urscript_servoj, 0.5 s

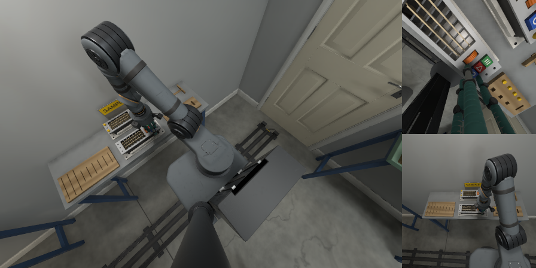R joints -4 -19 34 136 -2 11 -71, 461 118 62, 0 0 -100, 100 1 0, 37. Torso joints 863. Base. Camera -13 130 798, 32 -27 -91, -64 -77 0
servoj([-0.0783, -0.3269, 0.6008, 2.3682, -0.0270, 0.1995, -1.2474])
rq_move(182)
set_torso([0.863])
set_base([0.000, 0.000, 0.0000])

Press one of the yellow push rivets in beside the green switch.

servoj([-0.0759, -0.3286, 0.5928, 2.3642, -0.0230, 0.2145, -1.2600])
